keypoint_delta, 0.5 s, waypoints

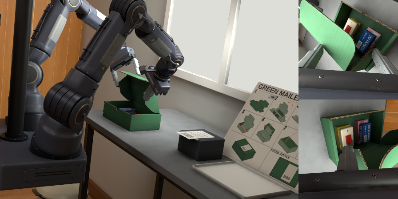R 41 386 1827, -31 82 49, -46 -58 67, 0. L -45 351 1988, 38 76 -53, -70 61 37, 100. Base. Camera 524, 3 21 98, 99 -13 0

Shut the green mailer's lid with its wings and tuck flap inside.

R490521494502503497498498503 L482521489520499506484492483 B500500500
